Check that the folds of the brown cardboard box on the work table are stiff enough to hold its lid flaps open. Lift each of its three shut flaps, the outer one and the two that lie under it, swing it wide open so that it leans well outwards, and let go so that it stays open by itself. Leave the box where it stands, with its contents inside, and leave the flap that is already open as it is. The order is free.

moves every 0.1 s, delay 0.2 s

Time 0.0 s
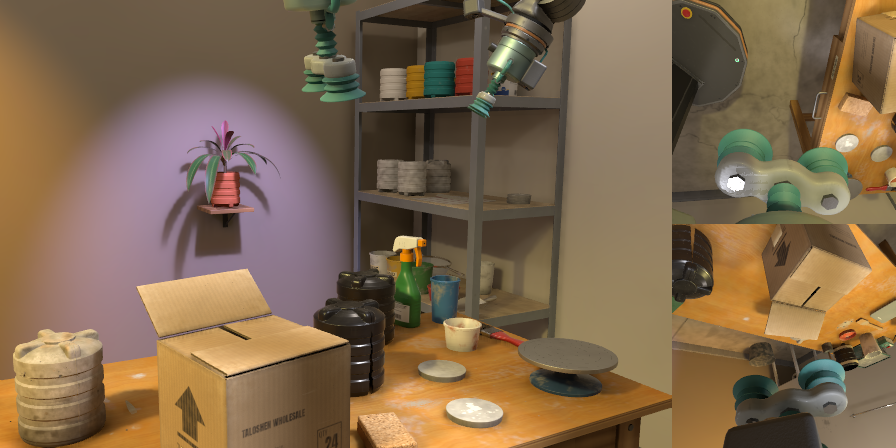C508 R555492479450586505485498401040e578407414 L503490372513596525468480593040e525419289

hold
R490508497504493498500
R474521492510483496500
R463530489514477495500
R460533487515475494500
R460533487515474494500
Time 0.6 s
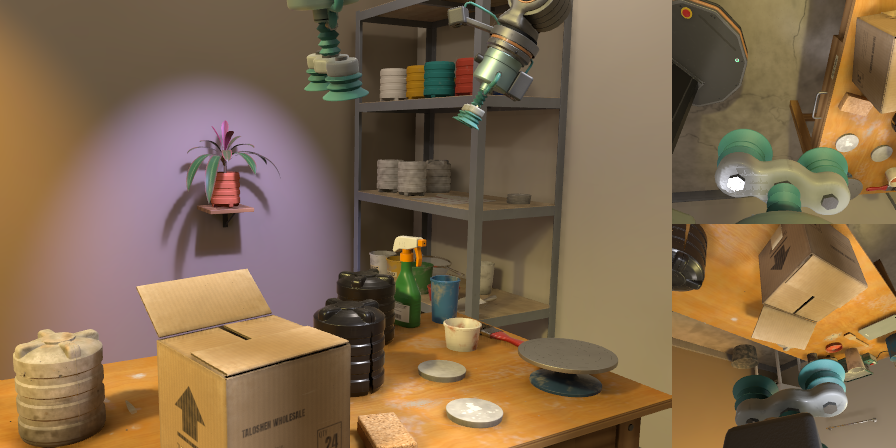C508 R546499476453588506506510401040e570412413 L503490372513596525468480593040e525419289

R462532487514474494500e477519491
R463532488513474494500e488510497
R463532488513474494500e493506501
R463532488513474494500e492507504
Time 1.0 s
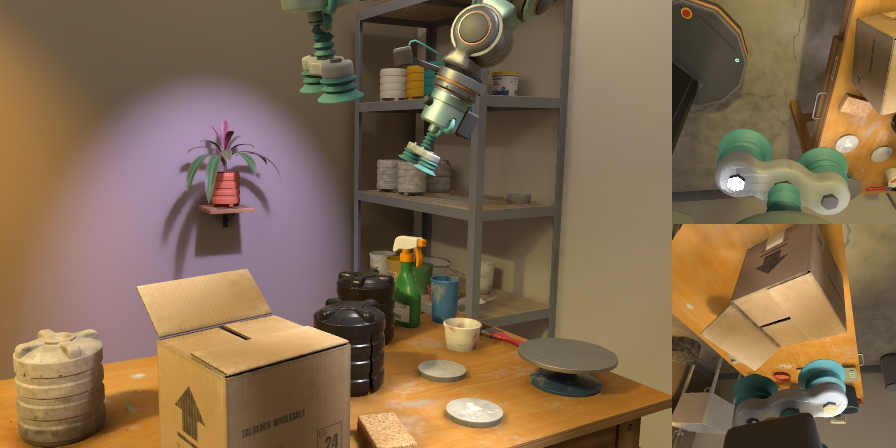C508 R529513470459591507545527415040e559420409 L503490371513596525468480593040e525419289

R462532488513474494500e491509507
R461532488512473494500e489511510
R461532488512473494500e488513513
R462531488511473494500e485517511
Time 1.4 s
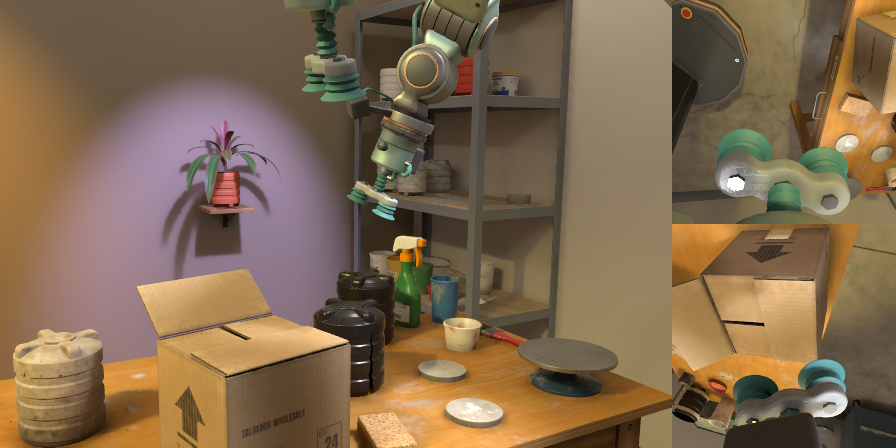C508 R512528465464593509576535445040e555424412 L503490372513596525468480593040e525419289

R462531488511473493500e480524505
R467527489509477494500e482523503
R474521491507482496500e486519502
R485512495504489498500
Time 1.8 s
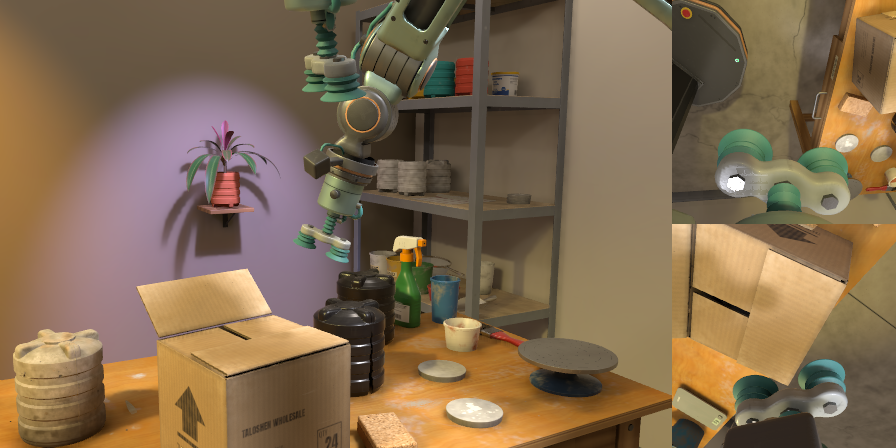C508 R495542460470595510594531486040e547433415 L503490372513596525468480593040e525419289

R495504498502495499500
hold
R501499501
hold
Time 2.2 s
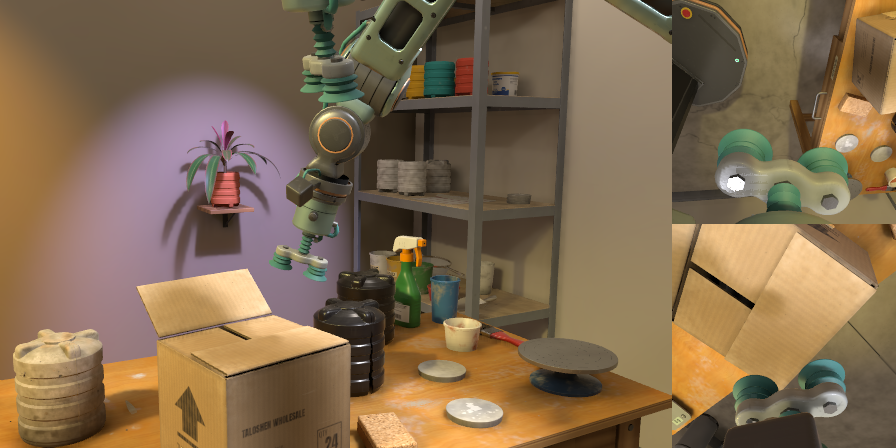C508 R492544459471595511595530495040e545437415 L503490372513596525468480593040e525419289

R496506500499501497500
R491516500497501491500
R487526499495500488500
R484532499495500487500
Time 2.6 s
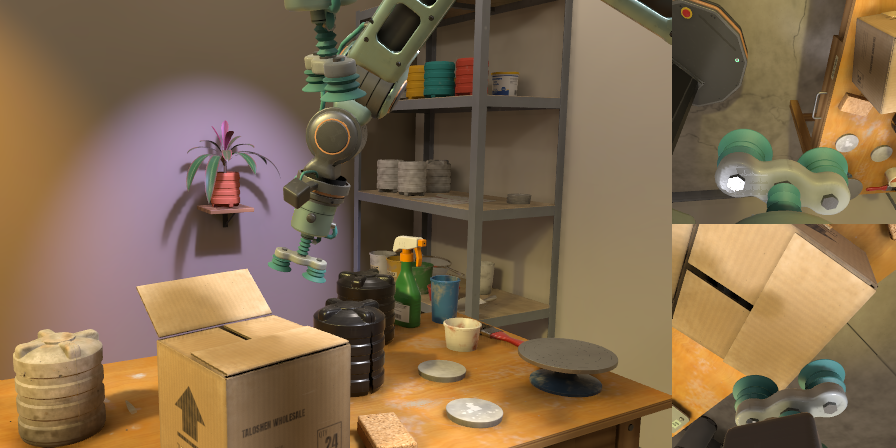C508 R491547459476597509597524493040e543440417 L503490371513596525468480593040e525419289

R484534499495500487500
R486534499495500487500
R491531499496500490500
R497526499498500496460
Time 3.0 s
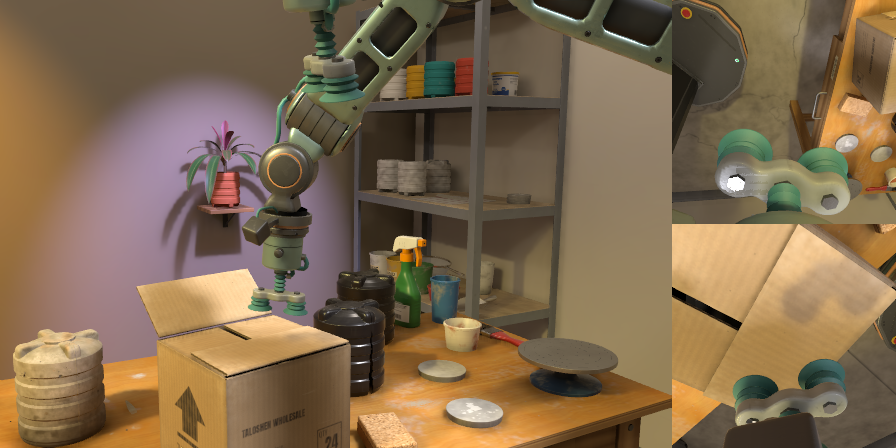C508 R484561458496600502600504492040e536456426 L503490372513596525468480593040e525419289

R500520499
R500515500
R500509500
hold
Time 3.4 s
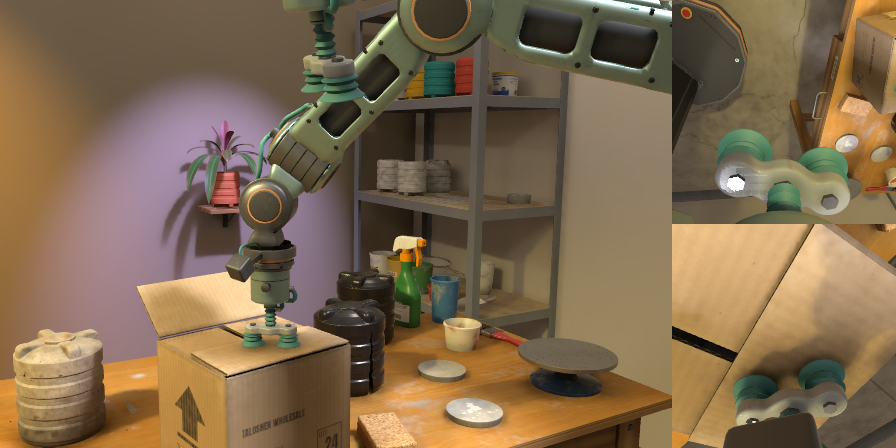C508 R483570458500600500600500492000e534465429 L503490372513596525468480593040e525419289

hold
R500503500501500501500
R500497499506500505500
R501491499512500510500
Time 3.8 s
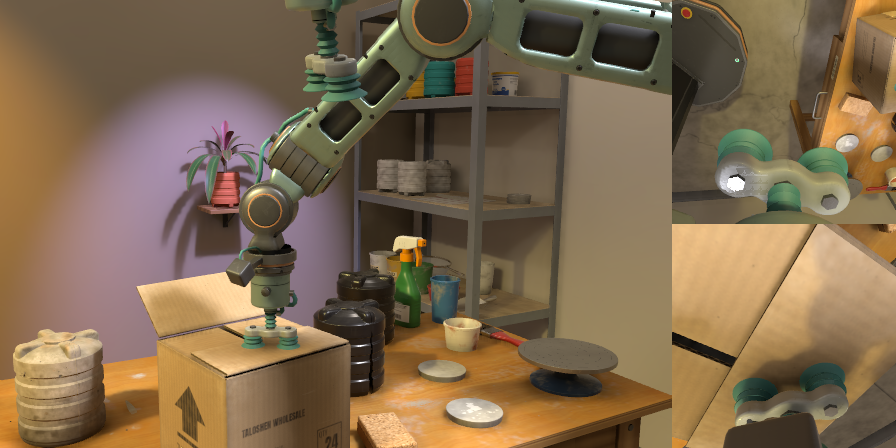C508 R483570458500600500600500492000e534465429 L503490371513596525468480593040e525419289

R501488498515500513500
R502488498515500512500e502481467
R502489497515500512500e504482475
R503489497515501512500e505483482
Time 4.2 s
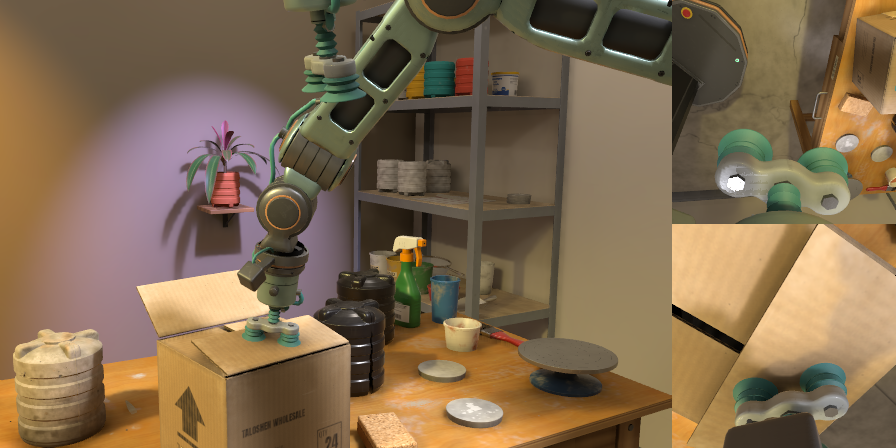C508 R483567458482596520598519494000e534458415 L503490371513596525468480593040e525419289

R503489496515501512500e505486486
R504490496515501512500e504490488
R504491495514501512500e503494490
R505491494513501511500e501498493
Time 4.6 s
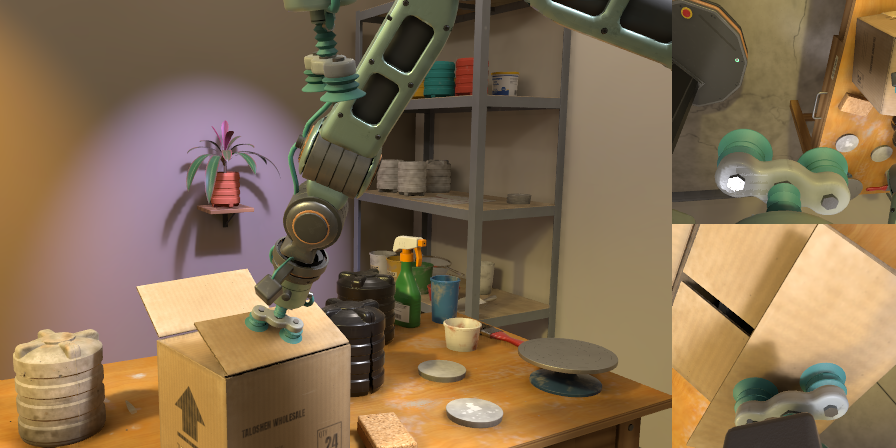C508 R484563457465584541592538501000e536453409 L503490372513596525468480593040e525419289

R504493495510501508500e500499496
R503496496506501505530e500500499
Re500499503
R502498498501501500500
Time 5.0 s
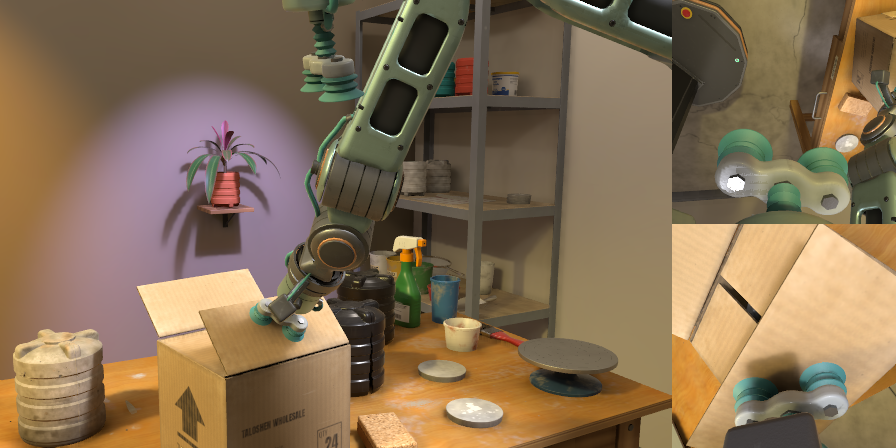C508 R485561455454571553587550508000e536453407 L503490372513596525468480593040e525419289

Re501498504
hold
hold
hold
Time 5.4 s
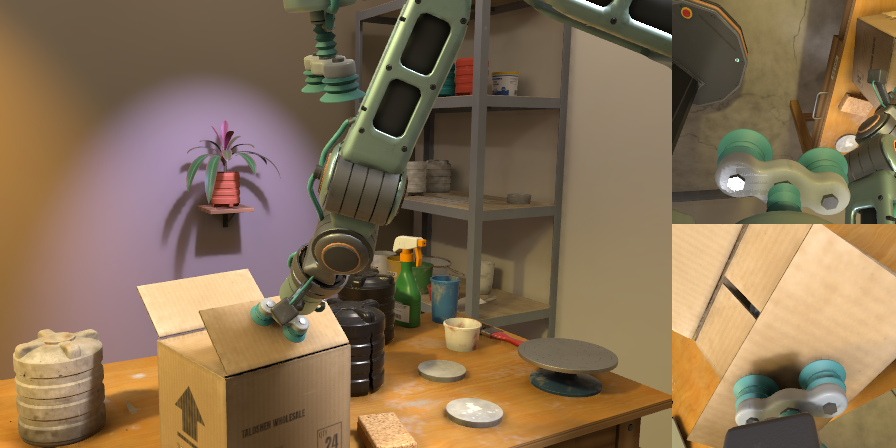C508 R486561455455571554586550508040e536453408 L503490371513596525468480593040e525419289

hold
hold
R493482507494499498500e510480527
R485464514489499495500e520464543
R478461522486498494500e521469543
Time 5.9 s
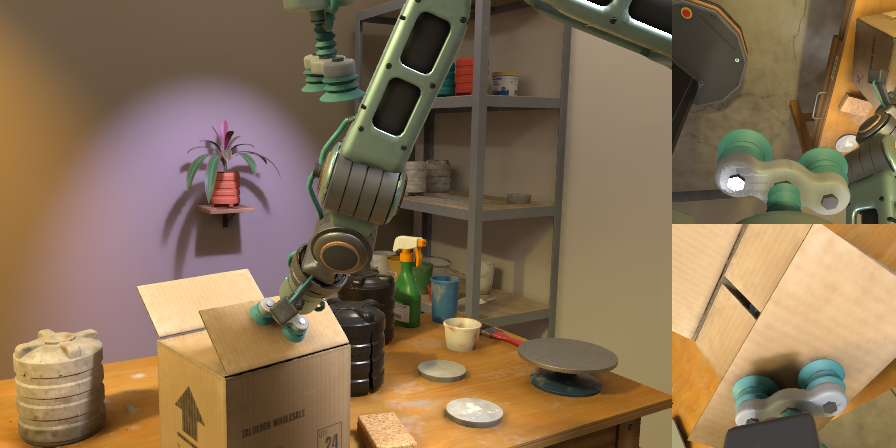C508 R485558456456573552587549507040e537450412 L503490371513596525468480593040e525419289

R474472526486498494500
R473493525486498494500
R475514520486498494500
R482532512486498494500
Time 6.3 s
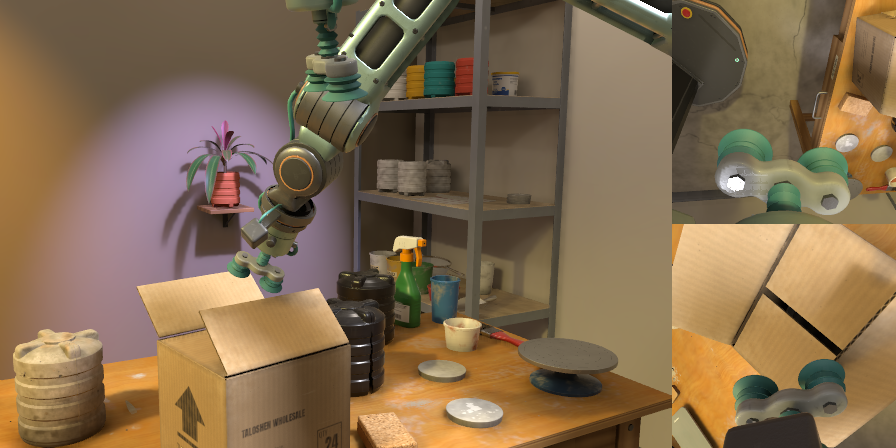C508 R475547465462585535591541499040e543443429 L503490372513596525468480593040e525419289

R492539503486498494500
R504532491487498494500
R512518481488498495500
R516498478492499497500
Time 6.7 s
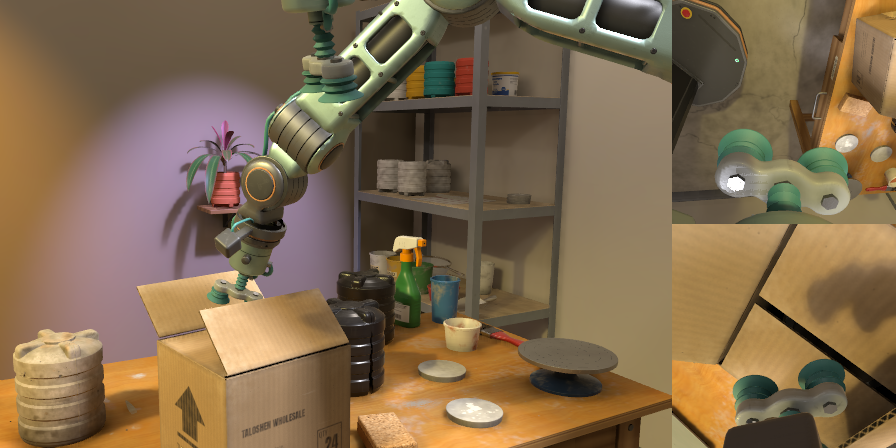C508 R470561467470594516595531494040e541457440 L503490372513596525468480593040e525419289

R516482480
R516478481
R517482480
R518487479
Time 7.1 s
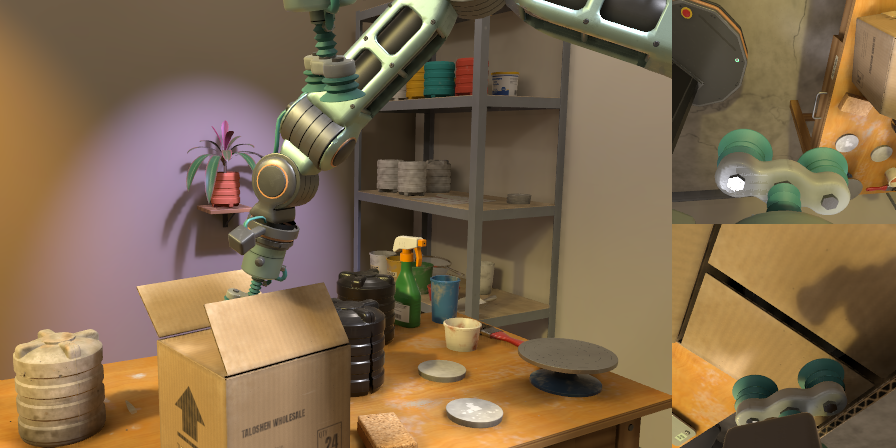C508 R477557458472596509596529493040e544449440 L503490371513596525468480593040e525419289

R519491478
R518495478
R517499480
R517504481
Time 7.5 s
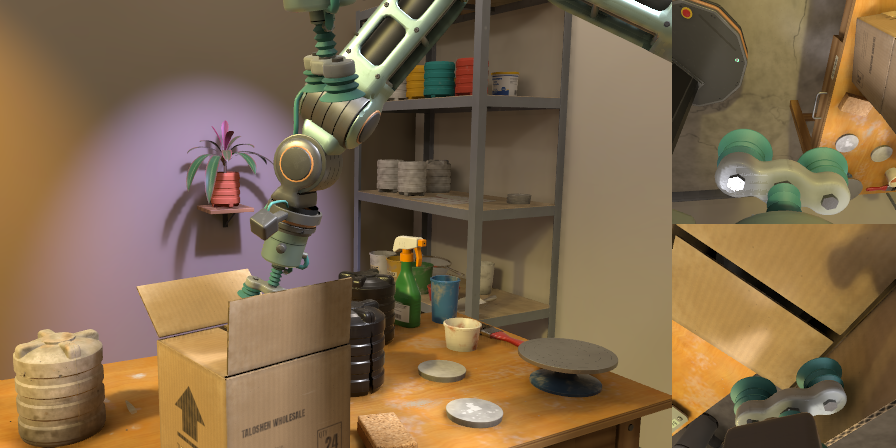C508 R486552448472596509596529493040e547440436 L503490372513596525468480593040e525419289

R516507481
R512508485
R507507491
R504504496
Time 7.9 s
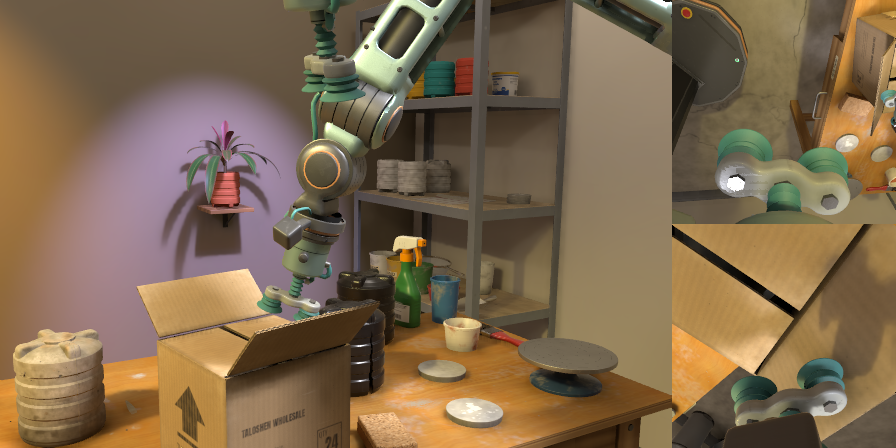C508 R491555442472596509596529493040e548438433 L503490372513596525468480593040e525419289

hold
hold
hold
R497502513498500496500
R494504527497500492500
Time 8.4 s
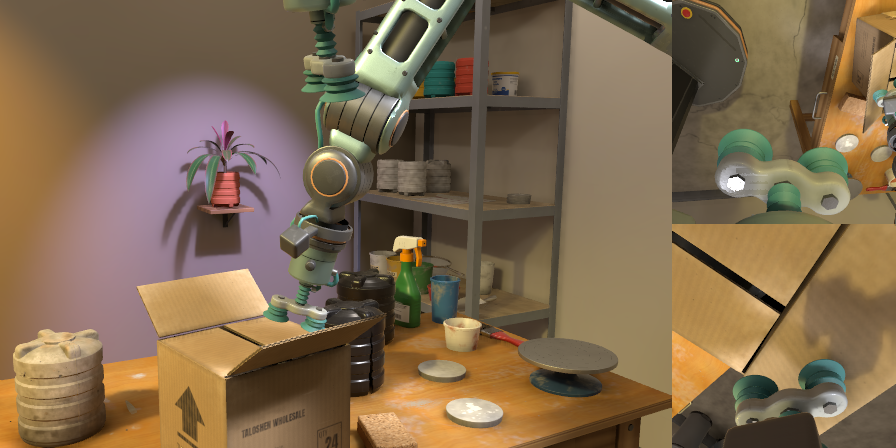C508 R492556441472596509596528493040e548438433 L503490372513596525468480593040e525419289

R492506538497500490500
R491508544497500490500
R490510546497500491500
R491511544498500491500
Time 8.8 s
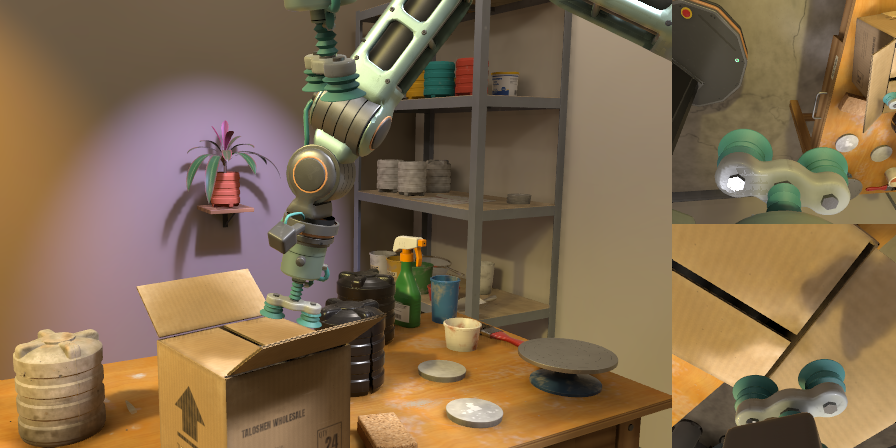C508 R490558453483598505598517492040e546445440 L503490372513596525468480593040e525419289

R492513539498500491500
R494515532498500492500
R496518519498500495500
R499520506499500498460
